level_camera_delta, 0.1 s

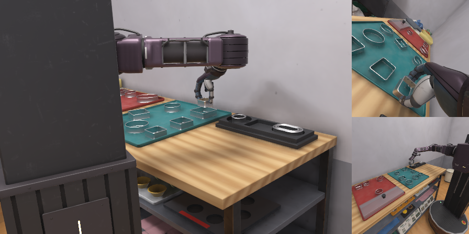R 89 330 1293, 0 100 0, -61 0 79, 40, tips 13 13 104, 20 66 105, 6 66 105, -8 34 50, -18 33 44. Base. Camera 428, -2 29 96, 100 5 0

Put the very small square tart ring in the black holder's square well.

R522500486500522500485t501513498i499493499m500493498r500501498l500500500 B500500500
